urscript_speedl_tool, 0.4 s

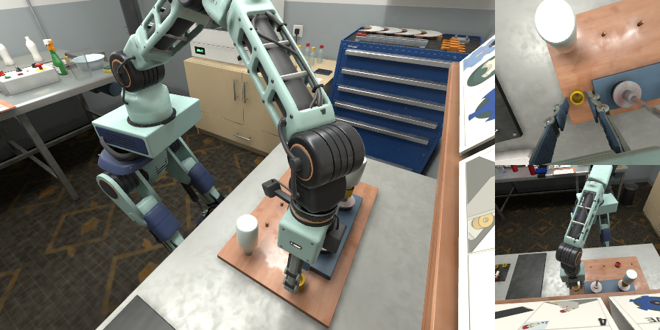R 87 455 234, 0 100 0, 55 0 83, 43. Camera 517, -1 63 78, 100 2 0

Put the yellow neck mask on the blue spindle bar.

speedl(in_tool([-0.001, -0.001, 0.050, 0.00, 0.00, 0.00]), a=5)
rq_move(176)
